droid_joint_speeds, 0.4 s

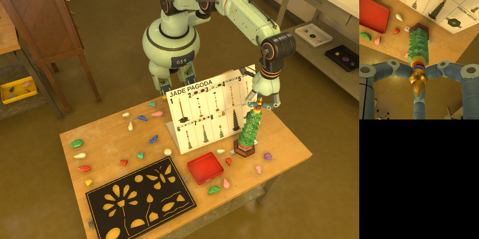R joints 0 49 39 0 84 -85, 658 3 304, 1 0 -100, 9 100 0, 21, tips 0 -19 131, 15 9 131, -16 10 132. Torso joints 270. Base. Camera 1085 -526 1029, -55 26 -79, 45 89 -2

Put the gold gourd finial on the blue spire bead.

[0.00, -0.03, 0.05, 0.00, -0.03, 2.07, 0.96, 0.000, 0.000, 0.000, 0.000, 0.000, 0.000, 0.000, 0.000, 0.000, 0.000, 0.000, 0.000, 0.000]
